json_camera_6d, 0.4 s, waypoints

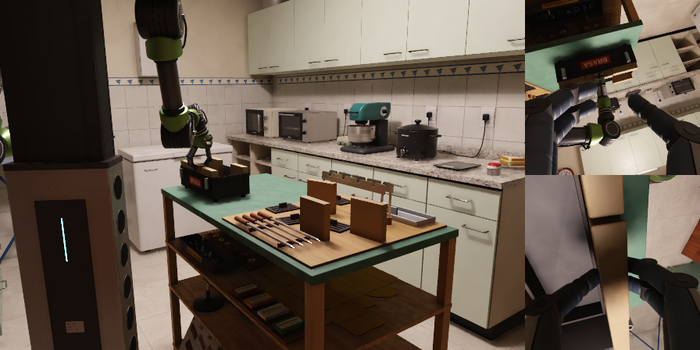R -284 -35 1770, -21 96 18, -83 -8 -54, 20, tips 0 -20 145, 12 17 146, -12 18 146. L -598 -157 1563, 59 46 66, -45 -49 75, 33, tips 0 26 146, 12 -25 147, -12 -25 147. Base. Camera 440, -2 -98 -20
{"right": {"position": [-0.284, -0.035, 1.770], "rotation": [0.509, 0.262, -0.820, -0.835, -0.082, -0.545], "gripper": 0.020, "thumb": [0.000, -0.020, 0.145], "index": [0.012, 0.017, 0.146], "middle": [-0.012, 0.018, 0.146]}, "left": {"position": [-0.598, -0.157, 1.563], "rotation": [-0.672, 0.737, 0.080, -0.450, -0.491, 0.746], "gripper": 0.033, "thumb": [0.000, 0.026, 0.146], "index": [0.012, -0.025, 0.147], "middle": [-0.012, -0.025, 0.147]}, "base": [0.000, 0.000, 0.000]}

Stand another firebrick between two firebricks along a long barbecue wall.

{"right": {"position": [-0.284, -0.030, 1.771], "rotation": [0.512, 0.262, -0.818, -0.834, -0.077, -0.547], "gripper": 0.006, "thumb": [0.000, -0.015, 0.144], "index": [0.012, 0.012, 0.145], "middle": [-0.012, 0.014, 0.145]}, "left": {"position": [-0.598, -0.157, 1.563], "rotation": [-0.671, 0.737, 0.080, -0.450, -0.492, 0.745], "gripper": 0.033, "thumb": [0.000, 0.026, 0.146], "index": [0.012, -0.024, 0.146], "middle": [-0.012, -0.024, 0.146]}, "base": [0.000, 0.000, 0.000]}
